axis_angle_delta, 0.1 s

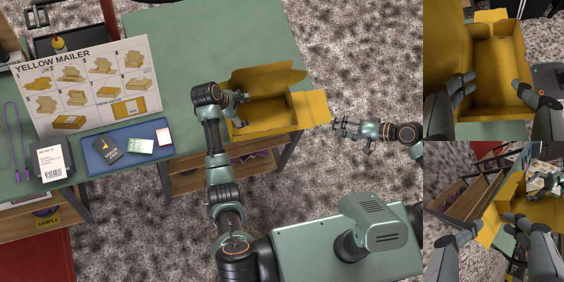R 468 -224 928, 43 71 -56, 29 48 83, 34, tips 0 -26 146, 12 25 147, -12 25 147. L 595 55 926, 0 -59 -81, -99 13 -10, 63, tips 0 40 145, 12 -39 146, -12 -39 147. Base. Camera -49 377 2583, 32 -11 -94, -22 -97 4

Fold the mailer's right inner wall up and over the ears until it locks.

right position: 0.0 0.0 0.0; gripper: 3.4; thumb: 0.0 0.0 0.0; index: 0.0 0.0 0.0; middle: 0.0 0.0 0.0
left position: 0.0 -0.4 -1.5; gripper: 6.3; thumb: 0.0 0.0 0.0; index: 0.0 0.0 0.0; middle: 0.0 0.0 0.0
